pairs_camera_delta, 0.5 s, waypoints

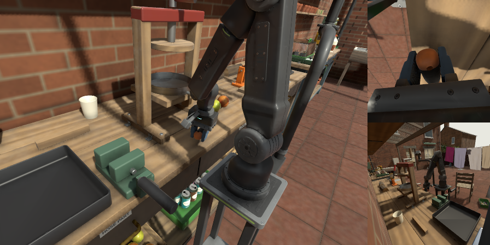R 59 47 750, -11 83 54, -87 -34 34, 33. Camera 467, 8 -86 -51

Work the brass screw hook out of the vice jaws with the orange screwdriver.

position x=-90 y=-13 z=-96 rotation rx=-5.3 ry=-4.3 rz=+11.6 grip=-32
